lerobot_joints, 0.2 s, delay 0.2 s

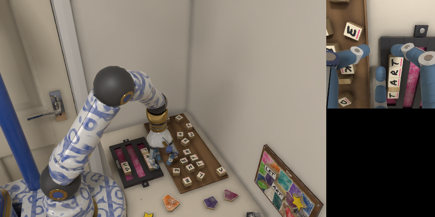R joints 8 28 46 122 -37 50 -96, 388 151 58, 1 -17 -99, -93 37 -7, 38, tips 0 -27 146, 23 13 147, -24 14 147. Torso joints 498. Camera 203 -620 934, 19 76 -62, 97 -25 -1
{"j1.pos": 8.4, "j2.pos": 27.8, "j3.pos": 46.1, "j4.pos": 121.9, "j5.pos": -37.2, "j6.pos": 50.2, "j7.pos": -95.6, "grip.pos": 27, "thumb_x.pos": 0.0, "thumb_y.pos": -27.1, "thumb_z.pos": 146.3, "index_x.pos": 22.8, "index_y.pos": 13.3, "index_z.pos": 146.7, "middle_x.pos": -23.8, "middle_y.pos": 13.7, "middle_z.pos": 147.1, "t1.pos": 497.8}

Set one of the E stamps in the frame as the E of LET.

{"j1.pos": 15.3, "j2.pos": 30.9, "j3.pos": 42.3, "j4.pos": 116.7, "j5.pos": -30.4, "j6.pos": 43.8, "j7.pos": -89.1, "grip.pos": 26, "thumb_x.pos": 0.0, "thumb_y.pos": -27.2, "thumb_z.pos": 146.2, "index_x.pos": 22.1, "index_y.pos": 12.6, "index_z.pos": 146.2, "middle_x.pos": -23.4, "middle_y.pos": 13.5, "middle_z.pos": 147.0, "t1.pos": 497.8}
